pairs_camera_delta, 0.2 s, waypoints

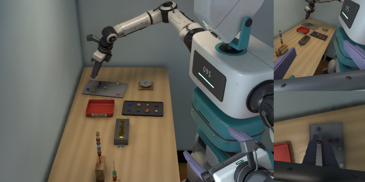R -217 -83 1665, -36 69 63, 37 -52 77, 12. L 196 142 868, -26 -24 94, 89 -44 14, 128. Base. Camera 1780, -1 -83 -55

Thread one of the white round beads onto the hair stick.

R: position x=+15 y=+20 z=-49 rotation rx=-0.3 ry=-3.3 rz=-2.8 grip=-3 | L: position x=+0 y=+0 z=+0 | base forward=+0 left=+0 turn_left=+0.0
